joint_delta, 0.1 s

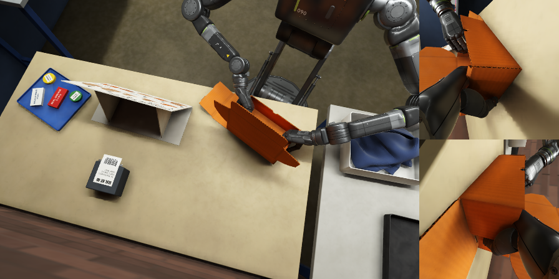R joints 47 44 -81 116 1 -39 -4, 458 -64 833, 78 -7 -62, 10 100 0, 0, tips 13 39 123, 22 52 125, 5 50 124, -12 50 120, -27 51 109. L joints 46 57 -66 105 82 -33 -76, 470 172 828, 59 -8 -80, 12 99 0, 4, tips 21 -39 122, 22 -57 124, 4 -58 123, -12 -59 121, -28 -59 109. Torso joints 305. Base. Camera 866 85 1818, -26 -19 -95, -54 84 -2

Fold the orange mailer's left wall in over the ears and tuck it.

R491499501490485511502500t502536480i497480490m500486490r500497499l500500500 L476496498487492544464496t494484493i499508497m500502498r500501500l500501500 B500500500
